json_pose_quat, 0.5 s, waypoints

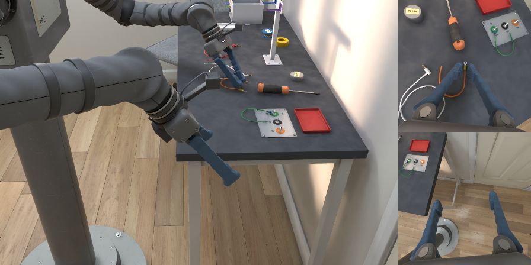R 512 -349 162, 56 20 -81, 34 -94 0, 124. L 608 203 33, 51 -28 -81, -48 -88 0, 13. Camera 475 -961 655, 0 81 -58, 100 0 1
{"right": {"position": [0.512, -0.349, 0.162], "rotation": [0.053, -0.936, -0.165, -0.306], "gripper": 0.124}, "left": {"position": [0.608, 0.203, 0.033], "rotation": [0.078, 0.922, -0.234, 0.298], "gripper": 0.013}}

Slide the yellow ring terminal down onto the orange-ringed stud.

{"right": {"rotation": [0.052, -0.937, -0.164, -0.305]}, "left": {"position": [0.605, 0.200, 0.019], "rotation": [0.064, 0.932, -0.193, 0.301]}}
